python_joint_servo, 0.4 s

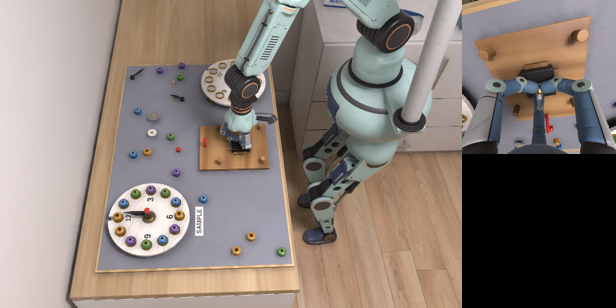R joints -24 34 114 -5 27 -21, 402 188 45, 0 0 -100, 65 76 0, 4, tips 0 -10 132, 9 5 132, -9 5 132. Torso joints 309. Base. Camera 469 1031 1126, -3 -59 -81, -100 4 0
arm.servo_j([-0.425, 0.591, 1.991, -0.083, 0.479, -0.364])
arm.gripper.move(0.004)
arm.move_thumb(0.000, -0.010, 0.132)
arm.move_index(0.009, 0.005, 0.132)
arm.move_middle(-0.009, 0.005, 0.132)
torso.move(0.309)
base.move(0.000, 0.000, 0.000)

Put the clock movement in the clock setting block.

arm.servo_j([-0.425, 0.592, 1.992, -0.084, 0.476, -0.364])
arm.gripper.move(0.011)
arm.move_thumb(0.000, -0.014, 0.132)
arm.move_index(0.013, 0.007, 0.132)
arm.move_middle(-0.013, 0.008, 0.132)
